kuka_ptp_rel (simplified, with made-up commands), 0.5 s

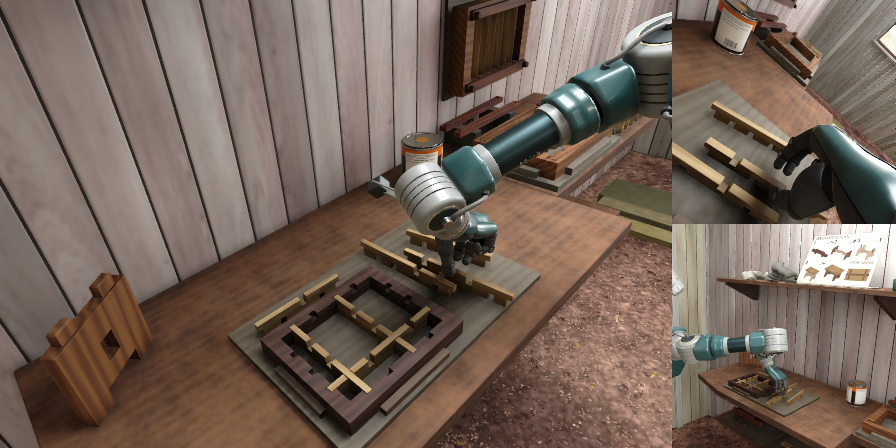R joints 113 63 -132 117 -113 101 -31, 431 -373 58, 1 -7 -100, -11 -99 7, 19, tips 15 29 125, 24 64 125, 6 64 125, -10 40 66, -22 40 60. Torso joints 555. Base. Camera 203 200 544, 54 -64 -55, -80 -60 -9

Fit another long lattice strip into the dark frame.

PTP_REL {A1 -3.14, A2 -0.25, A3 0.67, A4 -0.81, A5 -1.59, A6 -1.25, A7 0.94}
GRIP(0.0)
SET_thumb({thumb_x 0.2, thumb_y 10.4, thumb_z 0.1})
SET_index({index_x 0.1, index_y -7.7, index_z 0.1})
SET_middle({middle_x 0.0, middle_y -8.5, middle_z 0.1})
SET_torso({t1 -1.2})
